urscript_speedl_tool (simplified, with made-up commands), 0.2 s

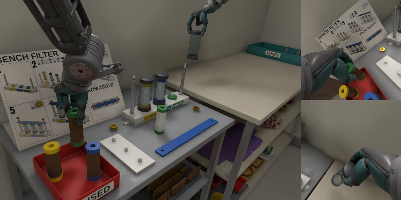R 240 171 1150, 0 100 1, -71 0 71, 50, tips 15 13 124, 23 78 126, 7 79 126, -10 43 56. L -174 329 536, 0 100 0, 64 0 -77, 29, tips 15 -26 124, 24 -69 125, 6 -70 125, -10 -43 55. Base. Camera 487, 4 44 90, 100 -9 0

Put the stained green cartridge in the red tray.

right: speedl(in_tool([0.000, 0.000, 0.000, 0.00, 0.00, 0.00]), a=5)
right: rq_move(163)
right: set_thumb([0.000, 0.000, 0.000])
right: set_index([0.000, 0.000, 0.000])
right: set_middle([0.000, 0.000, 0.000])
right: set_ring([0.000, 0.000, 0.000])
left: speedl(in_tool([-0.003, 0.003, 0.094, 0.00, 0.00, 0.00]), a=5)
left: rq_move(218)
left: set_thumb([0.000, 0.000, 0.000])
left: set_index([0.000, 0.000, 0.000])
left: set_middle([0.000, 0.000, 0.000])
left: set_ring([0.000, 0.000, 0.000])
set_base([0.000, 0.000, 0.00])
